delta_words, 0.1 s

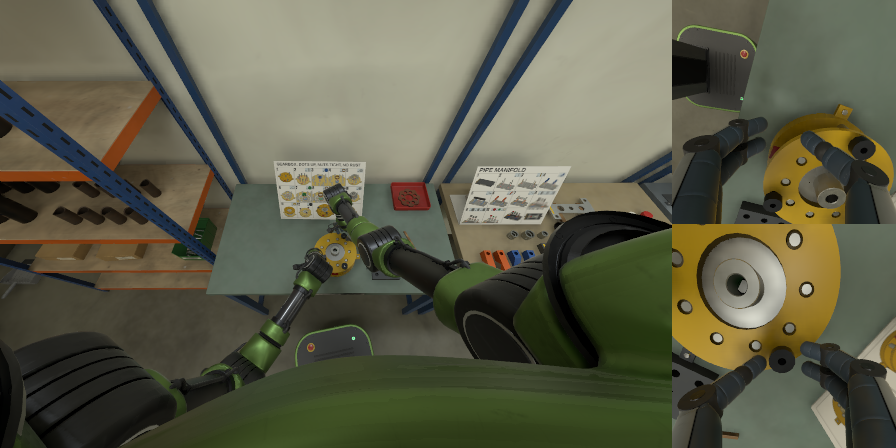R 36 917 467, -2 100 0, -61 -2 79, 35, tips 0 -27 145, 12 25 146, -12 25 146. L -77 909 296, 0 100 0, -26 0 97, 34, tips 0 26 145, 12 -25 147, -12 -26 146. Base. Head -11 60. Camera 1827, 0 87 50, 100 0 0

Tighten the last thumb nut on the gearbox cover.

R right 1 up 1 near 1 ccw 40 tipright 1 open 1t500500500i500499500m500499500 L right 0 close 1t500500500i500500500m500501500 B500500500
